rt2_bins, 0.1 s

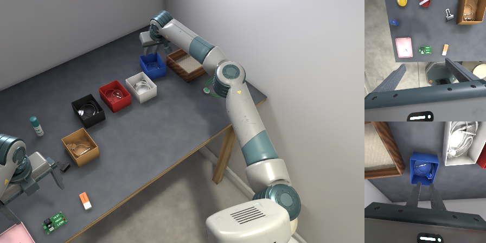R 874 -526 114, 43 -15 -89, 40 91 3, 27. L 568 207 201, 0 0 -100, 0 -100 0, 128. Camera 70 247 1056, 37 -49 -79, -74 -66 6

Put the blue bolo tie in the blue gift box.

0 127 128 135 126 127 128 121 128 128 128 128 128 128 0
